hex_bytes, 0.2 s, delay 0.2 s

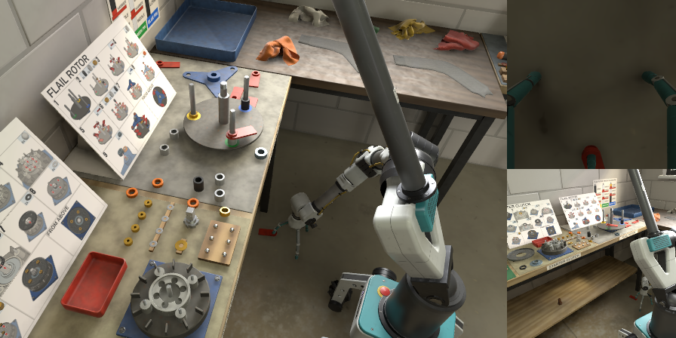R 277 1608 1040, 0 100 0, -79 0 -61, 175, tips 0 -97 199, 84 48 199, -84 49 199. Base. Camera 1624, 4 73 68, 100 -5 0

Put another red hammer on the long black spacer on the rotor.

80B7F47FF800800800000800800800800800800800800800800800800
